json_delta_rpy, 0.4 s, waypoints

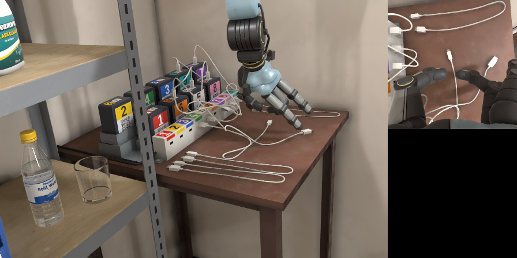R 525 -287 62, -3 -44 -90, -97 24 -9, 18, tips 0 -23 157, 30 122 159, 0 18 158, -30 119 161. Base. Camera 191 822 484, 43 -82 -37, -90 -43 -9

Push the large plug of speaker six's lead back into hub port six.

{"arm": {"position": {"x": -54.1, "y": 24.3, "z": 9.2}, "rotation": {"roll": 2.2, "pitch": 8.1, "yaw": -9.5}, "thumb": {"thumb_x": 0.0, "thumb_y": 0.5, "thumb_z": 0.8}, "index": {"index_x": 0.0, "index_y": 2.4, "index_z": -1.7}, "middle": {"middle_x": 0.0, "middle_y": 2.1, "middle_z": 1.6}, "ring": {"ring_x": 0.0, "ring_y": 5.2, "ring_z": -5.0}}}
